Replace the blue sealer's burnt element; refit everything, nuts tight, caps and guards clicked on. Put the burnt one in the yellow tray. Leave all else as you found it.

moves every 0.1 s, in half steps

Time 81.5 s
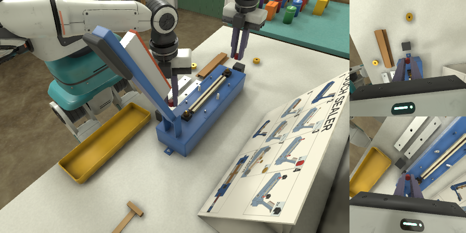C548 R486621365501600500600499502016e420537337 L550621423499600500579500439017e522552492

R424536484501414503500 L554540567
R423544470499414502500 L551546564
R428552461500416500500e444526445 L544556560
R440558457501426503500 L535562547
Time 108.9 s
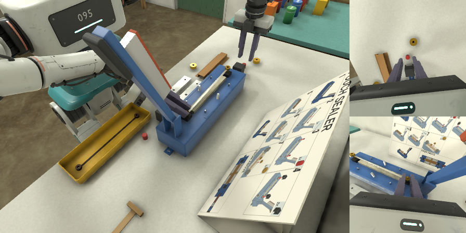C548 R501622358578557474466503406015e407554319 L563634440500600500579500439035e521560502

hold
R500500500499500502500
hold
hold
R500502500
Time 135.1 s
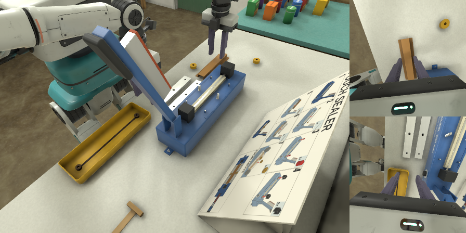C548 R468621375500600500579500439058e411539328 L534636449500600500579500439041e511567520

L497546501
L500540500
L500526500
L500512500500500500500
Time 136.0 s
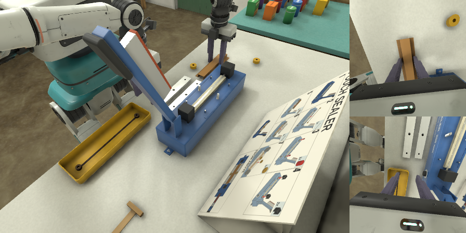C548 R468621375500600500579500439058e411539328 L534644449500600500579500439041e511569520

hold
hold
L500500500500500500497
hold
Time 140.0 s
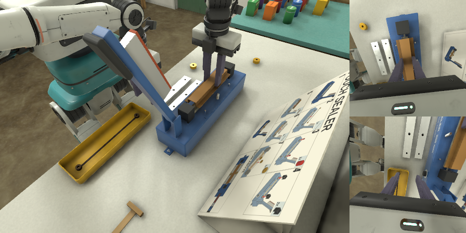C548 R468621375500600500579500439058e411539328 L522618387500600500579500439029e521545462

hold
hold
L502506501
L502514501
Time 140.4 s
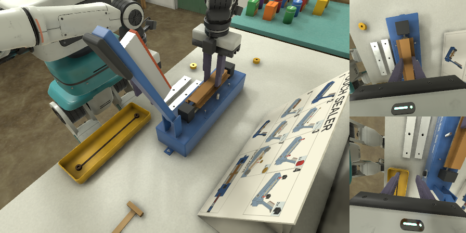C548 R468621375501600500579500439058e411539328 L522620387500600500579500439029e521545462

L500518500
L500520500
L500520500
L500520500
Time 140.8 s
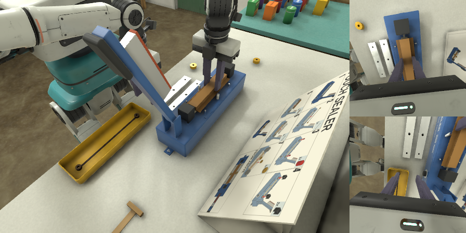C548 R468621375500600500579500439058e411539328 L522624387500600500579500439029e522547462

L500518500
L500516500
hold
L500502500
hold
hold
L500502500500500500511
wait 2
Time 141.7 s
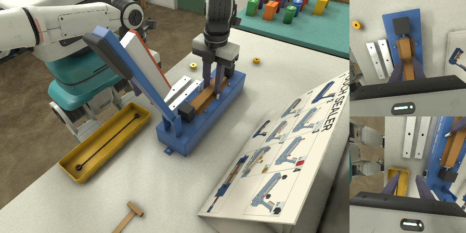C548 R468621375501600500579500439058e411539328 L522627387500600500579500439029e523549461

hold
hold
L500500500
L500492500e497490498
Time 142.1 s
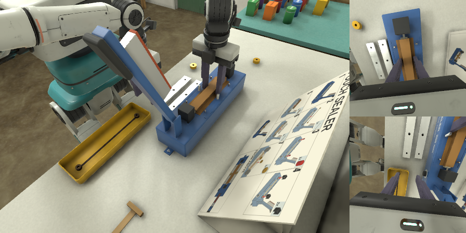C548 R468621375500600500579500439058e411539328 L522627387500600500579500439040e523549461

L500480500
R504502505 L500468500
R511504513 L501460503
R525512521500500500460 L499462518500500500497
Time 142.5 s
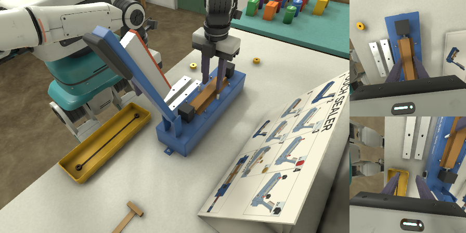C548 R469622376500600500579500439058e412539329 L522621387500600500579500439040e522546462

R540522527500500500460 L495474541
R547532518500500500460 L493490565
R551540495 L492504583e502500582
R545538482 L491518594502500501497
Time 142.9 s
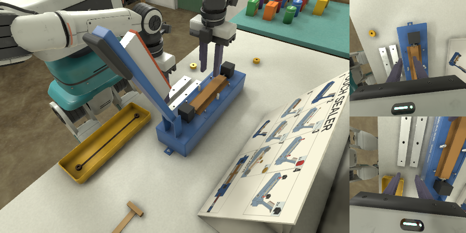C548 R478627380500600500579500439051e421544334 L521617398500600499579499439037e522545476

R530528487500500500460 L489528593
R517514494 L491540585502500501497
R507506499 L493552569
L494552547502500501497
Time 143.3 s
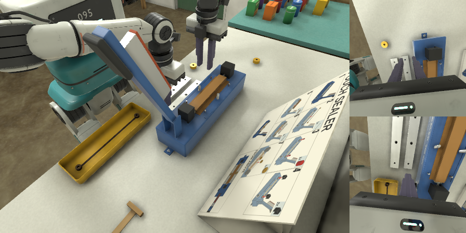C548 R484633377499600500579500439000e424548335 L519626419500600499579500439031e521552494

L496542523
L499526506502500501497
hold
L500500500500500500497
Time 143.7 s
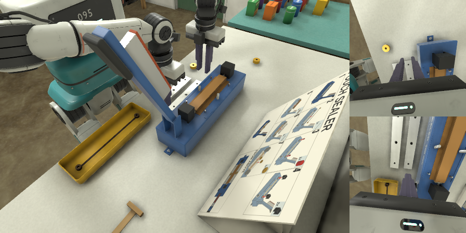C548 R484633377500600500579500439000e424548335 L518633422500600500579500439025e522555496

hold
L500500500500500500497
hold
L500500500500500500497
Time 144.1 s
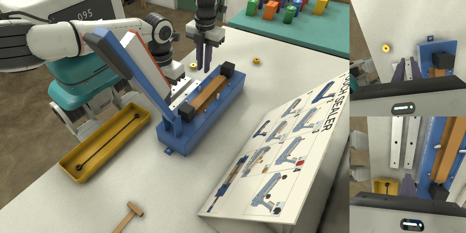C548 R484633377500600500579500439000e424548335 L518632422500600500579500439019e522555496

hold
L500500500500500500497
hold
L500500500500500500497
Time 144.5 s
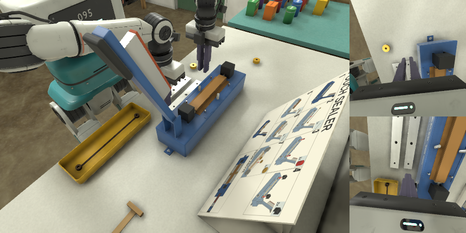C548 R484633377500600500579500439000e424548335 L518632422500600500579500439013e522555496

hold
L500500500500500500497
hold
R500508500 L500508500500500500497
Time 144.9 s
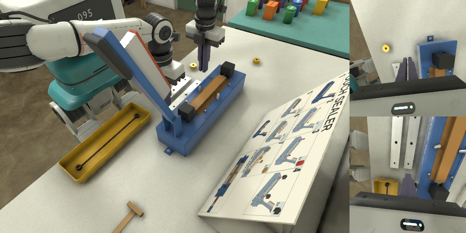C548 R484633377500600500579500439000e424548335 L518632422500600500579500439005e522555496

R500522500 L500522500e501500498
R500538500 L500540500e503504495
R500550500 L501550498
R500548500 L500548500
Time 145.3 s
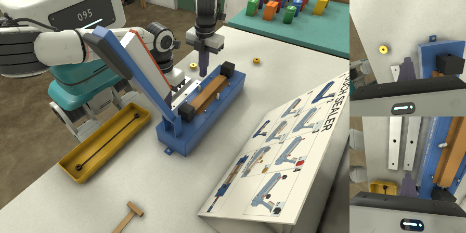C548 R483640377500600500579500439000e425551335 L518640422500600500579500439000e522556495

R502534501501500498500 L500534500
R502518504 L499518497
R505506507 L495506493
R507500508 L493500492
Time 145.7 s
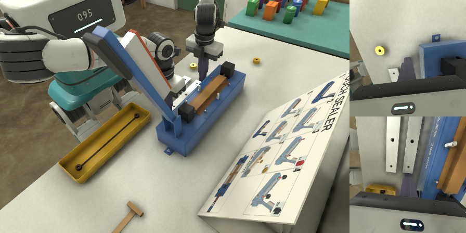C548 R484645378500600500579500439000e426554335 L518645421500600500579500439000e523558493

R507500508 L493500492
R505496507 L495496493
R505488507 L495488493
R505480507 L495478493
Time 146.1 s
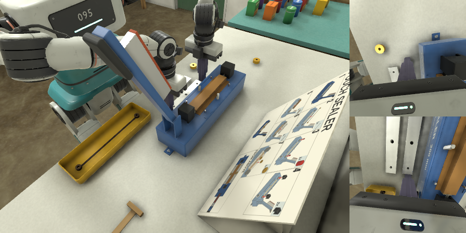C548 R485644378499600499579500438000e427554337 L517644421500600501579501439000e523557492

R505472507 L494472494497500501500
R505470507 L494472494
R505472507 L496474495
R504480509 L497480494
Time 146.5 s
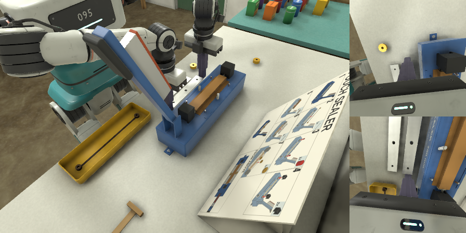C548 R485640378499600499579500438000e426551337 L517640421501600501579500439000e523556493

hold
R505494507 L494496494
hold
hold
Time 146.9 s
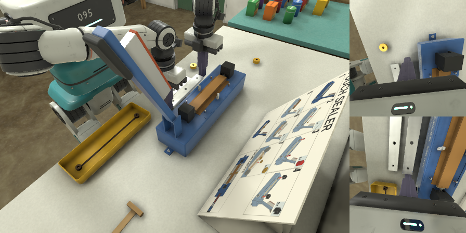C548 R485638378499600499579500438000e426551337 L517638421501600501579500439000e523556493

R505496507 L497496494
R505482507 L497482494
R509462505 L498464492e495482502
R514434499e492468507 L503436486
